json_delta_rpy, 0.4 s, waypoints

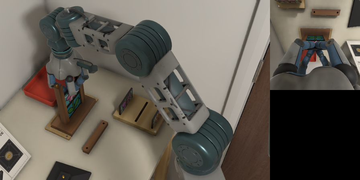R 651 -43 146, -1 0 -100, 45 89 -1, 9, tips 0 -13 156, 13 0 156, 0 15 157, -14 0 156. Base. Camera -13 368 1064, 43 -46 -77, -72 -69 1

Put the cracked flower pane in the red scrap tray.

{"arm": {"position": {"x": 0.1, "y": 0.3, "z": 65.7}, "rotation": {"roll": 0.1, "pitch": 0.0, "yaw": 0.1}, "grip": 0.00, "thumb": {"thumb_x": 0.0, "thumb_y": 5.0, "thumb_z": -2.0}, "index": {"index_x": -9.0, "index_y": 1.0, "index_z": -4.0}, "middle": {"middle_x": -1.0, "middle_y": -12.0, "middle_z": -6.0}, "ring": {"ring_x": 10.0, "ring_y": 1.0, "ring_z": -5.0}}, "base": {"forward": 0.1, "left": 0.0, "turn_left": 0.0}}
